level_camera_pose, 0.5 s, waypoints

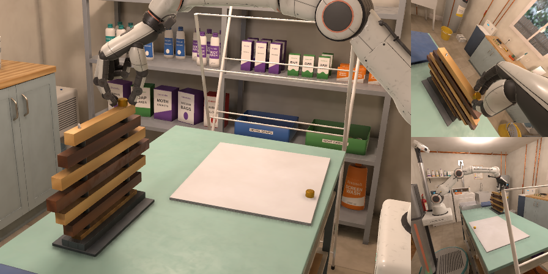R -201 352 1237, 0 100 1, -100 0 -6, 25, tips 21 43 176, 34 90 178, 8 90 178, -14 57 92, -31 56 84. Base. Camera 664, 1 34 94, 100 -2 0
R450588559500600501400500494025t500500500i500500500m500500500r500500500l500500500 B500500500

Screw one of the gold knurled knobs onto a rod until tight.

R450588560499600500407499464025t499499500m500499500r500500501
